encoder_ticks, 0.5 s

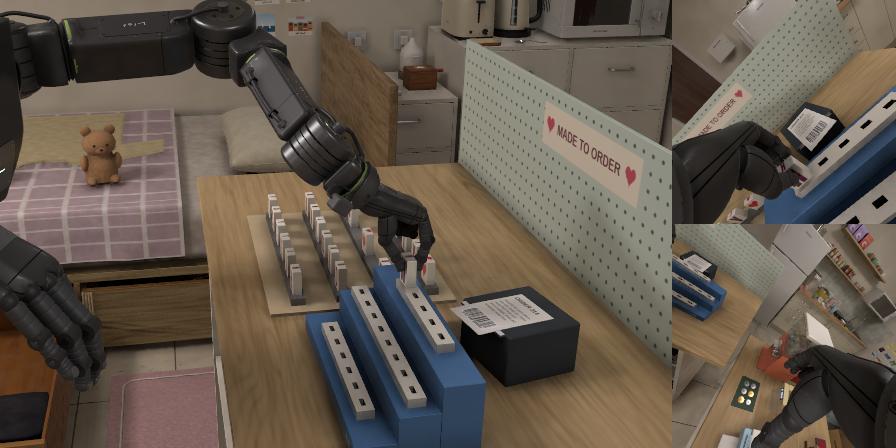R joints -61 76 88 125 86 -81 22, 380 -424 303, 0 0 -100, 100 0 0, 81, tips 13 -10 103, 18 89 104, 3 90 105, -11 90 102, -24 88 86. L joints 96 27 -112 89 47 -68 95, 642 125 139, 14 6 -99, -94 -29 -15, 9, tips 13 -28 104, 20 -50 106, 5 -49 106, -9 -36 47, -18 -35 43. Torso joints 763. Base. Camera 650 -930 627, -9 92 -38, 99 10 1
1355,2912,3054,3476,3029,1123,2295,81,13,-10,103,18,89,104,3,90,105,-11,90,102,-24,88,86,3141,2350,772,3056,2585,1269,3128,9,13,-28,104,20,-50,106,5,-49,106,-9,-36,47,-18,-35,43,763,0,0,2048

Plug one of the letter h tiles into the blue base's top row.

1355,2912,3053,3476,3028,1124,2295,81,13,-10,103,18,89,104,3,90,105,-11,90,102,-24,88,86,3141,2350,772,3056,2586,1269,3127,21,13,-21,104,20,-58,106,5,-58,106,-9,-35,50,-18,-34,45,763,0,0,2048
